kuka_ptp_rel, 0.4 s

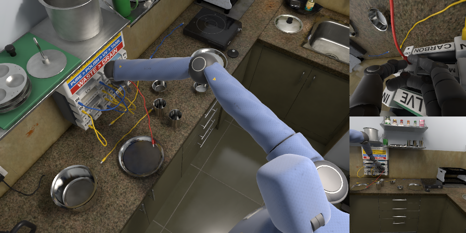R joints 95 10 -124 52 -64 -16 59, 1135 -237 209, 47 -42 -78, 31 90 -30, 0, tips 0 -12 170, 15 8 174, -15 -25 119. Torso joints 856. Base. Camera 128 312 1502, 41 -37 -83, -67 -74 0

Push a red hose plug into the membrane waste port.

PTP_REL {A1 -0.24, A2 -0.31, A3 -0.03, A4 -0.91, A5 0.46, A6 0.14, A7 -0.55}
